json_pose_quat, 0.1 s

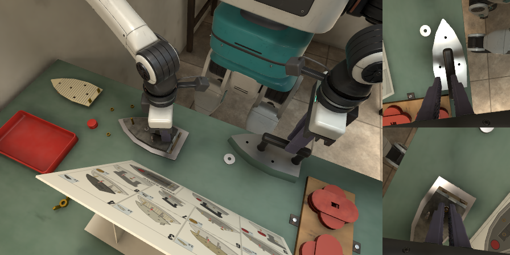R 430 -81 37, 0 0 -100, 86 51 0, 9. L 327 211 121, 0 0 -100, -99 -14 0, 21. Base. Camera 666 118 580, -46 -24 -86, -52 85 4
{"right": {"position": [0.430, -0.081, 0.037], "rotation": [0.000, -0.493, -0.870, 0.000], "gripper": 0.009}, "left": {"position": [0.327, 0.211, 0.121], "rotation": [0.001, 0.754, -0.657, 0.000], "gripper": 0.021}, "base": [0.000, 0.000, 0.000]}

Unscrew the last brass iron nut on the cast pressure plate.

{"right": {"position": [0.430, -0.081, 0.036], "rotation": [0.001, -0.478, -0.878, -0.001], "gripper": 0.024}}
